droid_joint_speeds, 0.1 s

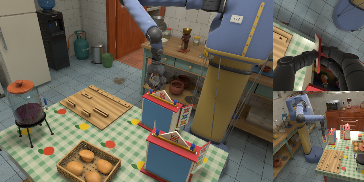R joints 88 72 -114 130 -69 -15 37, 475 -401 213, -2 4 -100, -32 95 4, 0, tips 0 -11 174, 15 11 177, -15 12 177. Torso joints 894. Base. Camera 1488 9 880, -74 -40 -55, -51 86 6

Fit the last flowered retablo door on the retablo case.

[-0.01, -0.01, 0.01, -0.01, 0.00, 0.00, 0.00, 1.00, 0.000, 0.000, 0.000, 0.000, 0.000, 0.000, 0.000, 0.000, 0.000, 0.000, 0.000, 0.000, 0.00]
